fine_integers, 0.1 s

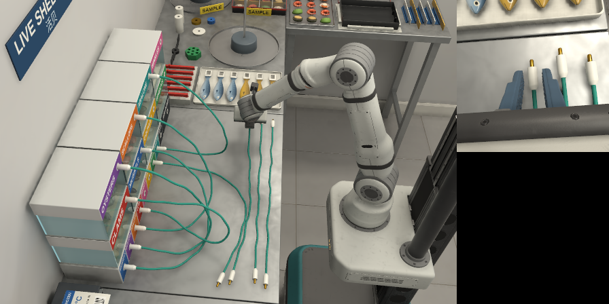R 461 -286 31, 1 -61 -80, -100 -2 0, 24. Base. Camera 423 950 1181, 6 -68 -73, -99 -10 1
46129,-28628,3141,18656,-18324,6283,2351,0,0,0

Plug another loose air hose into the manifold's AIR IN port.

46155,-28830,1824,18672,-18363,6290,2351,-5,0,0
